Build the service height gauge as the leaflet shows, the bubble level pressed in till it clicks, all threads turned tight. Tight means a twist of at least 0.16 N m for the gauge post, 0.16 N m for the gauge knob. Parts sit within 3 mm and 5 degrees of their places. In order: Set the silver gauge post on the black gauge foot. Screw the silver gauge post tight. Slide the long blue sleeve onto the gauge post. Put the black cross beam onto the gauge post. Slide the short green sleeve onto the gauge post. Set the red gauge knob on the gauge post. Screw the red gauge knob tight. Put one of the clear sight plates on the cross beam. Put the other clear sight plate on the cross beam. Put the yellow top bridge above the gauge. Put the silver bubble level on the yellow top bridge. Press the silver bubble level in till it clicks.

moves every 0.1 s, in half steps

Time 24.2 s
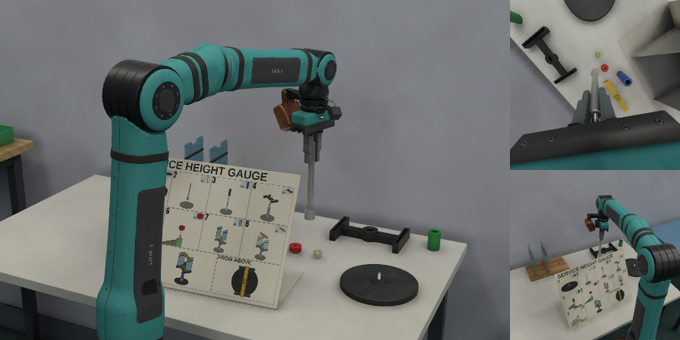C519 R536647689500600500432500427015

R556502417500454500500
R557502418500454500500
R557504418499454498500
R555504417499454498500
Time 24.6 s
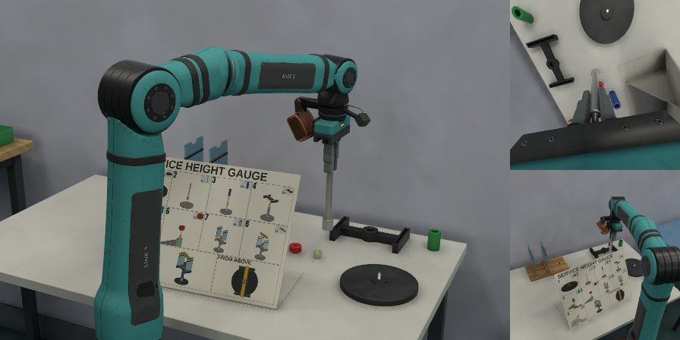C519 R546648675499600501454500411015

R557504414499454498500
R560506411500456500500
R567508405499458498500
R570510400499462498500
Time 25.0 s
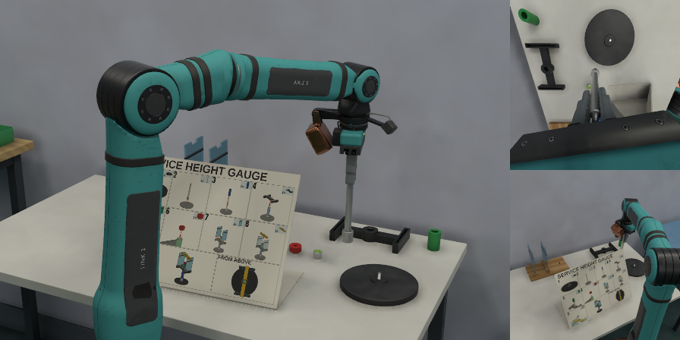C519 R557650660499600501480501402015

R571512400498470498500
R567514403498480500500
R553516423498488500500
R538518443
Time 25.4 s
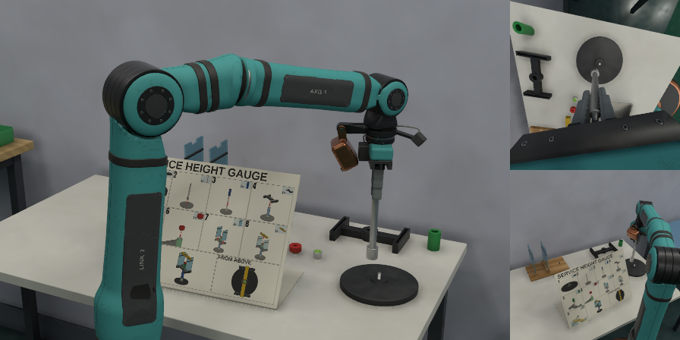C519 R569652644499600500495500400015

R518520469
R507520486
R500514496
hold
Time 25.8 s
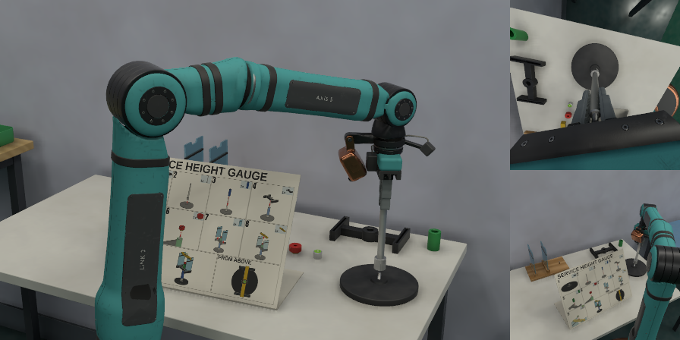C519 R572656640500600500496500400015

hold
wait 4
R496496500
hold
hold
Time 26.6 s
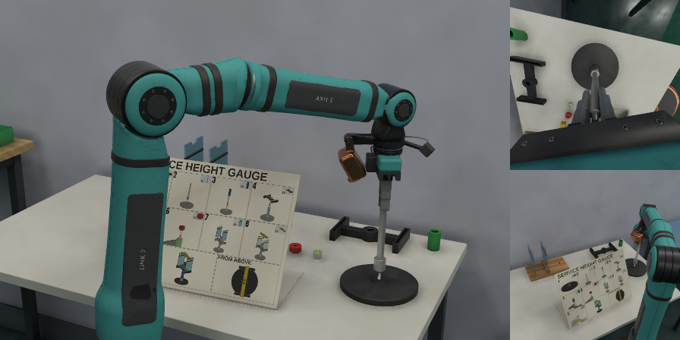C519 R572656640500600500496500400015

R498500498
R498502498
R498506498
R498510500
